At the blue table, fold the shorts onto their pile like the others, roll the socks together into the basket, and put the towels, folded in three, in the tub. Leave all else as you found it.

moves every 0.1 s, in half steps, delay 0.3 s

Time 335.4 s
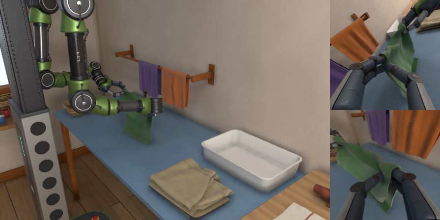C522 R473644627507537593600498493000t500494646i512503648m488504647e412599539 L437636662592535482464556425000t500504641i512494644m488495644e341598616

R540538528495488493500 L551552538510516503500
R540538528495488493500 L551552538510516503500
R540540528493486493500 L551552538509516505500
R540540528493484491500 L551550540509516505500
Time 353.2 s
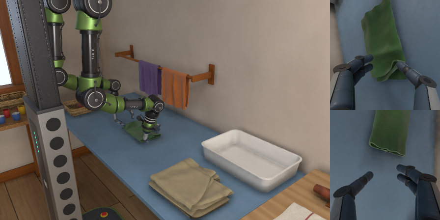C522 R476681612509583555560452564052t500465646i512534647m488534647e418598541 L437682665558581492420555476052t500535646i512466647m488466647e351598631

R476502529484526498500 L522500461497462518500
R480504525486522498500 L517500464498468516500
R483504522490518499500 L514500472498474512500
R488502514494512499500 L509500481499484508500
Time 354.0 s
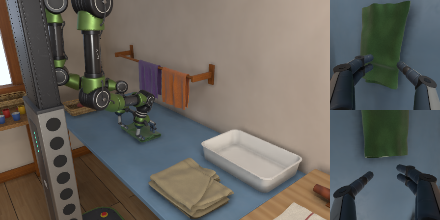C522 R470683619523590538574459554052t500465646i512534647m488534647e422599541 L443683655542590510426541447052t500535646i512466647m488466647e354599636

hold
hold
L500500502
R500500500 L502500502
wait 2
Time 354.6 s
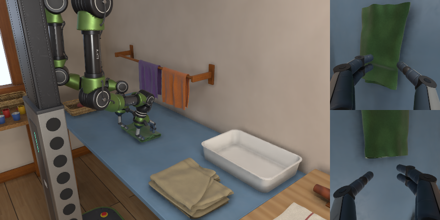C522 R470683619523590538574459554052t500465646i512534647m488534647e422599541 L443683655542590509426540446052t500535646i512466647m488466647e354599636

hold
R489500508497500504500t500496500i500504500m500504500 L489500508498500502500t500504500i500496500m500496500
R479500519493500507500t500494500i500506500m500506500 L479500521497500506500t500506500i500494500m500494500
R467504532490500511500i500506500 L467504534494498511500m500494500
R462508539488500512500 L462508541492498515500
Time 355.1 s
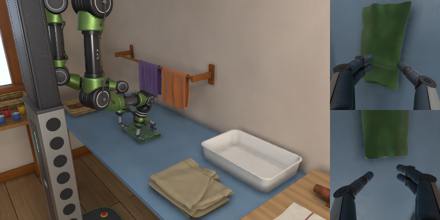C522 R470683619522590538574459554052t500465646i512534647m488534647e423599541 L443683656542590509426540446052t500535646i512466647m488466647e354599636

R462514539488500514500 L461514543491498517500
R466516538486500514500 L464516541491500519500
R471520530486500514500 L469520534491500519500
R476524525486502516500 L476524527491500519500
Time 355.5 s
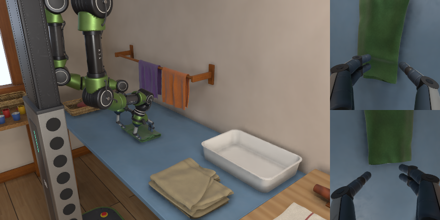C522 R465684624517593532576467556063t500460646i512539647m488539647e427599547 L438684661537593506424534444063t500541646i512461647m488461647e356599636

R484528516488502516500 L481528517491498517500
R490528511490500515500 L488528512491498517500
R495530503493500509500 L493530505
R498532500 L498532502
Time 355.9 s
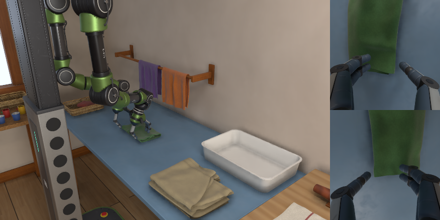C522 R460688630509597524579479558063t500459646i512540647m488540647e432599556 L433688667526596501421522443063t500541646i512461647m488460647e362599638

R498530498 L498530498
R498524498 L498524498
R500514500t500504500i500497500m500496500 L500514500t500496500i500503500m500503500
R502512500502500498500t500510499i500492499m500491499 L502512500502500498500t500490499i500508499m500508499
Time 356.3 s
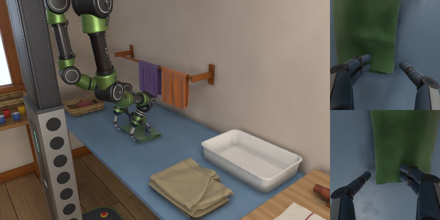C522 R459693631504598520580485558063t500459646i512540647m488540647e435598561 L432693668520598498420515442063t500541646i512461647m488460647e367599641

R506512503503500496500t500518497i500485498m500484498 L506512503503500496500t500482497i500515498m500516498
R507512505503500494500t500522495i500483497m500482497 L507512505t500478495i500516497m500517497
R507510505503500494500t500523494i500482497m500480497 L509510507503500494500t500476494i500518496m500519496
R504506503503500496500t500495503i500502502m500501502 L503506505503500496500t500505503i500498502m500498502
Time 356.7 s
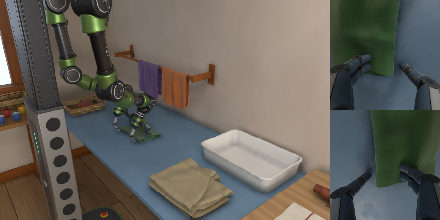C522 R459695630503598520580486558057t500462645i512536646m488538646e435598562 L431695668519598497420514442057t500538645i512464646m488463646e368599642

R500504498503500496500t500487505i500508503m500504503 L500504500503500496500t500513505i500492503m500495503
R498504498i500509503m500505503 L498502500503500496500t500514505i500491504m500494504
R500506498503500496500t500489503i500507502m500504503 L500506500503500496500t500511503i500493502m500495503
R504508501502500498500t500494502i500500501m500499501 L502508502503500496500t500506502i500500501m500500502
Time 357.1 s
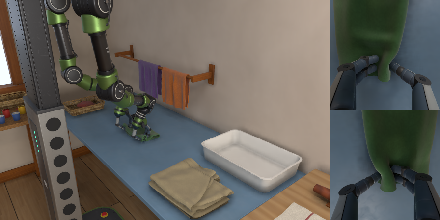C522 R461695632506598521580482558028t500479643i512523645m488526644e435598562 L433696670522598499420517442027t500520643i512477645m488475644e368599641

R506508501505500497500t500500501i500497499 L504508503503500496500t500500501i500503499m500502500
R506510503505500497500t500505499i500492498m500495499 L504508503503500494500t500495499i500508498m500506498
R506510503505500495500t500514496i500488496m500489497 L505510505505500495500t500487497i500513497m500511497
R508510503505500493500t500521493i500483495m500483495 L507510505505500493500t500480493i500517495m500516495
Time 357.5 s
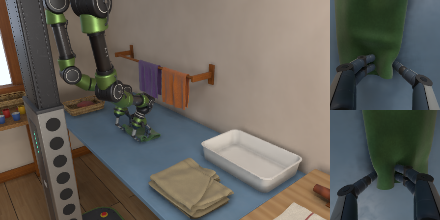C522 R461695632508597523579480558037t500475644i512529647m488528647e435598561 L434695670524597501421520443036t500525644i512471647m488472647e367599641

R506508503505500493500t500524490i500480493m500479493 L506506503505500493500t500477490i500520493m500520494
R502504498505500493500t500518492i500483495m500481494 L500504500505500493500t500482492i500517494m500519495
R498504498505500493500t500512495m500484496 L498502500505500493500t500489496i500513496m500515496
R498504498505500493500t500511496 L498502500505500493500
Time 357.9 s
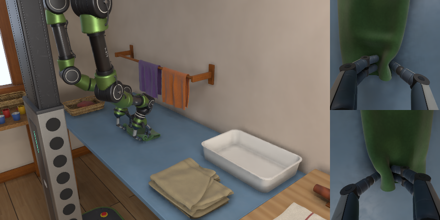C522 R462695633512596526578475557012t500489640i512517644m488520644e434599560 L435696671528596503421525443012t500511640i512483644m488480644e366599640

R502504500505500493500i500486496 L500504500505500491500t500489496i500513496m500513496
R502504500507500491500t500511496i500487496 L500504500505500491500t500490496i500512496m500512496
R502504500t500509497i500488497m500488497 Lt500492497i500511496m500511497
Rt500508497i500489496m500490497 L500502500503500496500t500493498i500510497m500509498
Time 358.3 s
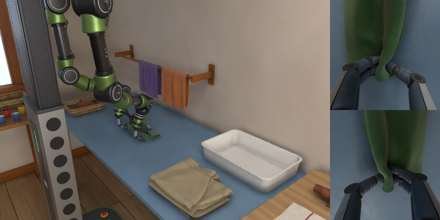C522 R463695633516594529577470556006t500493640i512515644m488516644e433599558 L436695671532594506423530444006t500507640i512485644m488484644e364599639

Rt500506499i500491497m500491498 Lt500495499i500509497m500508498
Rt500508497i500489496m500490497 Lt500492497i500511496m500510497
Rt500516492i500482493m500483494 Lt500484492i500518493m500517494
Rt500518491i500481492m500482493 Lt500483491i500519492m500518493
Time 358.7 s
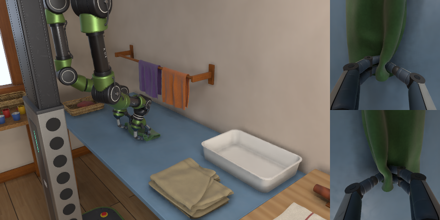C522 R463695634520593531576466555006t500492640i512515645m488515644e432599557 L436695671536593508424534445006t500508640i512485645m488485644e362599638

Rm500481493 Lt500483491
R500502500t500518491i500481492 L500502500t500483491i500519492m500518493
hold
R500502498 L500500500
R500502498t500518490i500480491
Rm500481492 Lt500482491
R500502500
hold
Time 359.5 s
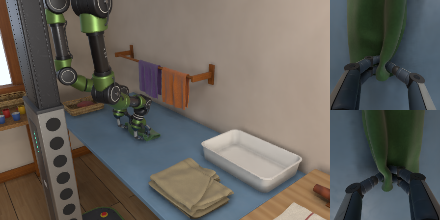C522 R463695634520593531576465555004t500493641i512514645m488514645e432599556 L436695672536593509424534445004t500507641i512486645m488486645e362599638

hold
R502482500502500498500 L500482500502500498500t500482490i500520491
R504464501505500495500 L502464500505500495500
R504450501505500491500 L502448502507500491500m500518492
R502446500505498491500t500516492i500482492m500484493 L502444500507500491500t500487494i500516494m500514495
R502442502507498491500t500511496i500486495m500488496 L500442500507500491500t500492497i500511496m500509497
R504446501507500491500t500505499i500491497m500493498 L502446500505500491500t500496499i500508497m500506498
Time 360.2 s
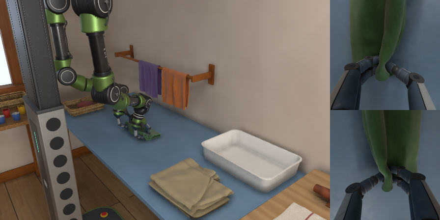C522 R464692634521592533576463554004t500493641i512514645m488514645e430599553 L436692672537592510425536445004t500507641i512486645m488486645e359599636

R504462501i500492497m500493498 L502464502505500493500t500495499m500507498
Ri500490497m500492497 L502482502i500509497
Rt500506498
Lt500494498m500508497
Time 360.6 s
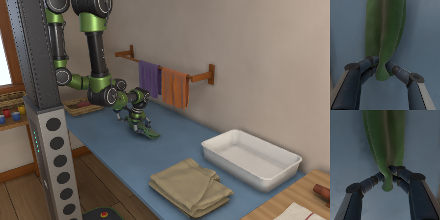C522 R465682634526590536573457553006t500492642i512515646m488515646e428599548 L437682672542590513427542447005t500508642i512485646m488485646e354599634

Ri500490496m500491497 Li500510496m500509497
hold
Rt500507498
hold
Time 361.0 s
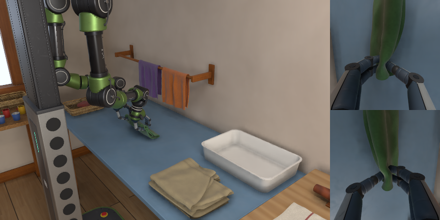C522 R465681635527589536573457553006t500492642i512515647m488515646e428599548 L437681673543589514427544447005t500508642i512485646m488485646e354599633

L497500495t500493498
Ri500489496m500490496
R498498500
Li500511496
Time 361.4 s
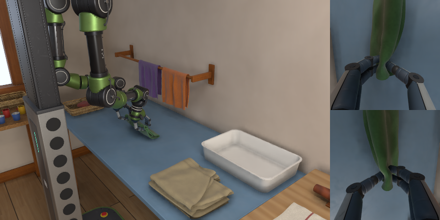C522 R465681634527589537573457553006t500492642i512515647m488515647e428599548 L437681673543589514427544447005t500508642i512485646m488485646e354599633

Lm500510496
hold
R502488500503500496500 L502486500500500498500t500493497
R510468503505500493500 L510466503505500495500
R520442505508500487500 L520440505508500487500
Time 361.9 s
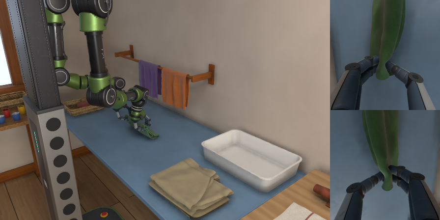C522 R465681635527589537573457553006t500492642i512515647m488515647e428599548 L437681672543589514427544447005t500507643i512485647m488485646e353599633

R528418502513500482500 L528418504513500482500
R536408499515500480500 L536408499515500478500
R541410494515500478500 L541410494517500478500
R546422489515500480500t500508497i500487495m500489496 L546422489515500480500t500492497i500512495m500511496
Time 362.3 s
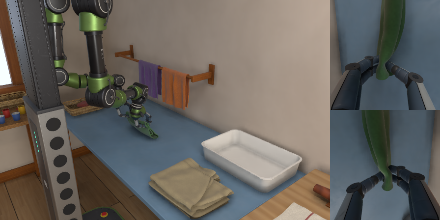C522 R468673636532586540570450551006t500493642i512515647m488515647e427599545 L440673673548586518430550449005t500507642i512485647m488485646e351598632

R549432483511500483500t500507497i500488495m500490496 L549432485511500483500t500493498i500511496m500510497
R554440476510500487500 L554440476508500487500m500510496
R561444466508500489500 L559444466508500489500
R567450455508500489500 L567448455507500491500t500493497i500512495
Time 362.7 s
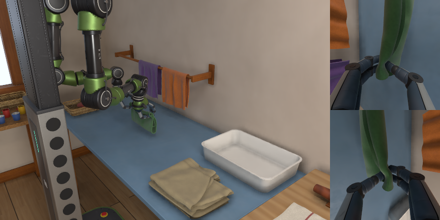C522 R476658634541578547564438546005t500493642i512515647m488516647e424599540 L448658672558578525437562454005t500507642i512485647m488485647e348598632

R573452446506500489500t500506498 L573452446507500491500
R576456436506500489500 L578456437505500491500
R581462429505502491500 L581462429505502491500t500492497i500514495m500512495
R582470423505502491500 L582470423505502491500t500493497i500513495m500511495
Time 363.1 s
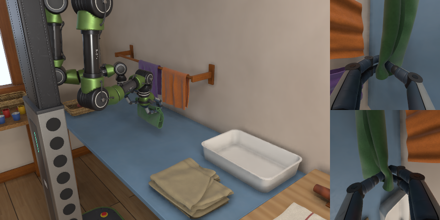C522 R487649628545573551560433544005t500493642i512515647m488516647e420598538 L459649665562573529440567456004t500506642i512484647m488485647e352598636

R582478423505502491500 L580478421505502491500t500491496i500515494m500513495
R571484427505500491500 L571486427505500493500t500488494i500517493m500516493
R557490440t500508497i500487495m500488495 L557490440503500492500t500486492i500519491m500518492
R538494459503500494500t500510496i500485494m500486495 L538494459t500483491i500521490m500520491
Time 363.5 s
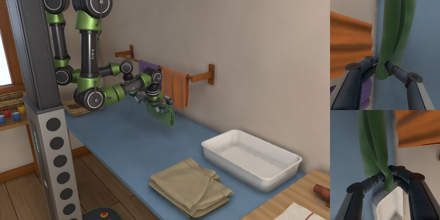C522 R502643615549569553556428541005t500493642i512515647m488516647e416598540 L474644653565569531444572459004t500506642i512485647m488485647e361599639

R519498479t500506498i500488495m500490496 Lt500481489i500523489m500522490
R505498493500502498500 L503498492t500486493i500519492m500517492
Rm500489496 Lt500492497i500514495m500512495
Lt500494498i500512495m500510496
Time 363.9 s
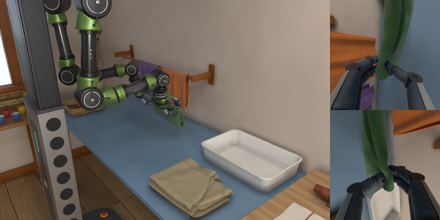C522 R510642607551566555554426540004t500494642i512515647m488515647e415598542 L482642645567566532446574460003t500505642i512485647m488485647e368599638

hold
hold
hold
L500500502
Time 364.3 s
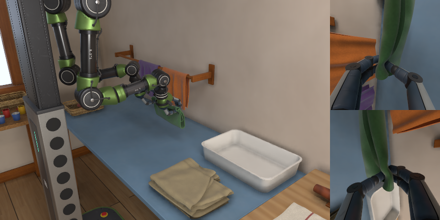C522 R510642607551566554554426540005t500494642i512515647m488516647e415598542 L482642644568566532446574460004t500506642i512484647m488485647e368599638

hold
L498498502
hold
hold
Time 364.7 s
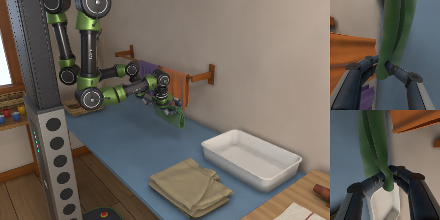C522 R510642607551566554554426540005t500494642i512515647m488516647e415598542 L482643645568566532446574460004t500506642i512484647m488485647e368599638

hold
hold
hold
hold
